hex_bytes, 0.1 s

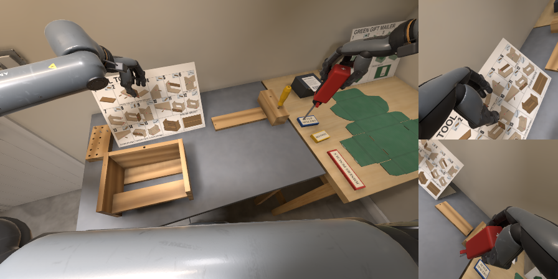R 365 299 397, 0 100 0, -43 0 90, 35, tips 8 20 122, 26 71 124, 6 71 124, -14 43 56. L -252 371 449, 0 100 1, -20 1 -98, 40, tips 17 -18 123, 26 -75 125, 6 -75 125, -15 -75 121. Base. Head -2 58. Camera 652, 0 84 54, 100 0 0

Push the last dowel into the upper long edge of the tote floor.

7FB7FF87F800800800C9E8008008008008008008008008008008008007FD80387E800800800935800800800800800800800800800800800800800800800800800
